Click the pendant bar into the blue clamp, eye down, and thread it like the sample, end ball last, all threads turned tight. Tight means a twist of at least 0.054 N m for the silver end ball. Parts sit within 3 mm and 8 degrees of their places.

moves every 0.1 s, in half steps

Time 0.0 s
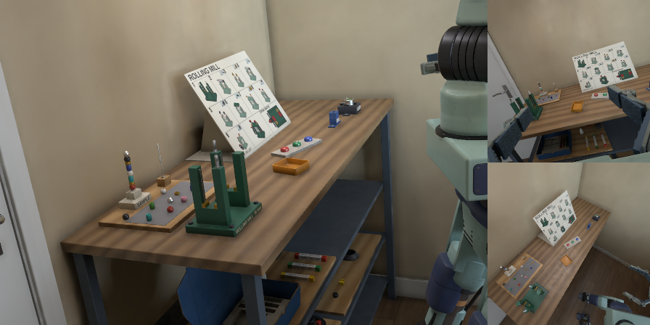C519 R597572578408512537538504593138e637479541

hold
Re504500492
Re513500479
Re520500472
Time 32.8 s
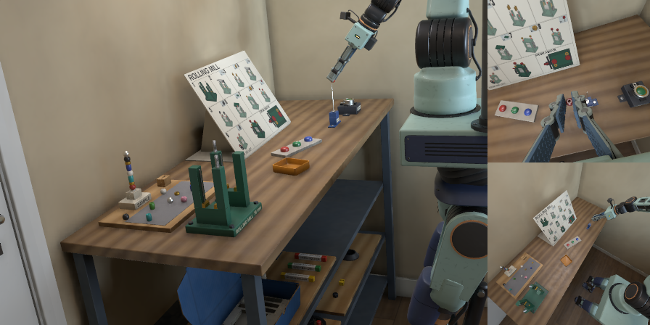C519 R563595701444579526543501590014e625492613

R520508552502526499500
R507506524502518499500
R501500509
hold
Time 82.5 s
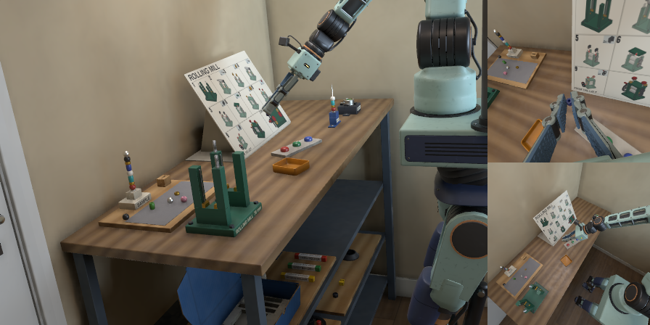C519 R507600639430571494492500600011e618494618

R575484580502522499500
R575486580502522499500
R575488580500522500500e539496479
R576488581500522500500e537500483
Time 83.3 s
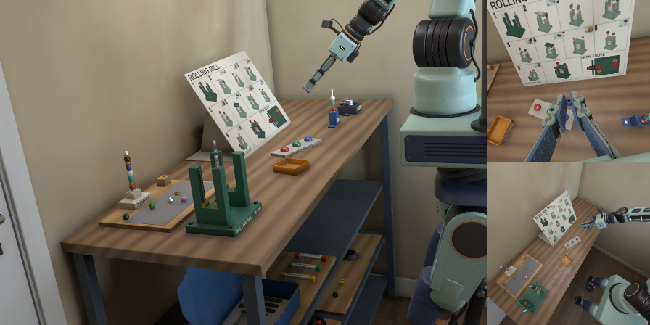C519 R542595676432571518527500596011e634492609

R576496581502514499500
R575498582502514499500
R571500580500516500500
R569500581500520500500
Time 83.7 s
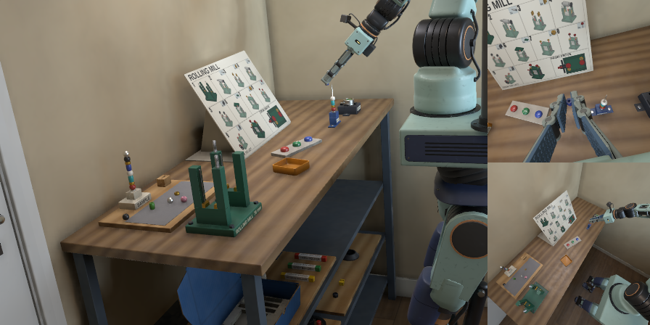C519 R558595694435571526537500593011e637495611

R565500582502524499500
R546504568502526499500
R525506551502526499500
R509506528500518500500e497502502
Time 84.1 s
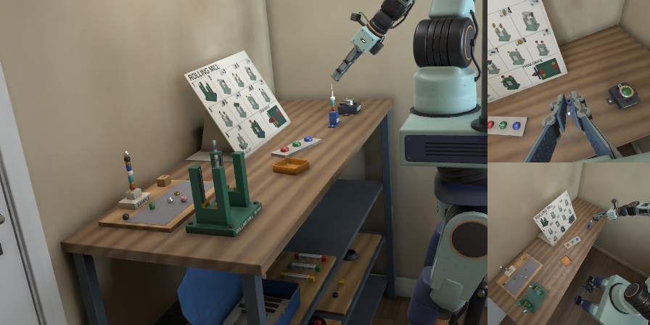C519 R567596708441572537553500585011e636497613

R503502508500508500500e503502498
hold
hold
hold
hold
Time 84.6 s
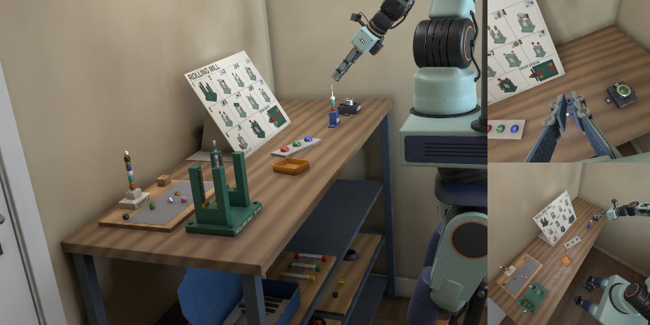C519 R567596708442572538555500584011e636497613

R497500499
hold
hold
R500500500
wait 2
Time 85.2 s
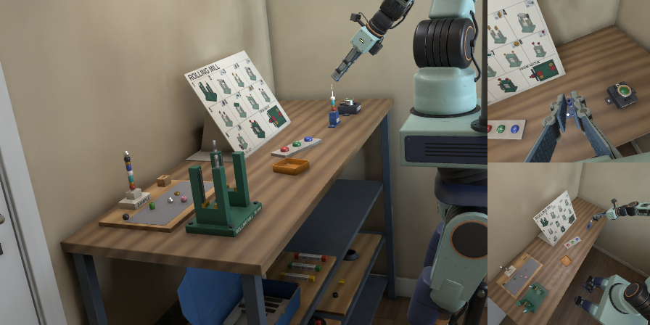C519 R567596708441572538555500584011e636497613

R489502505
R479502509
R477504508
R483504507
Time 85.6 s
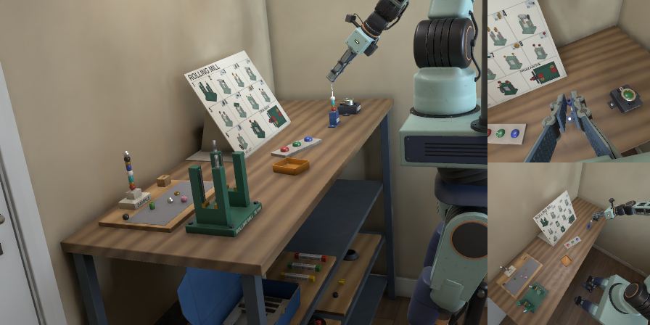C519 R563597709441572538555500584011e634498615

R492506503
R498508501
R500510500
R500514500
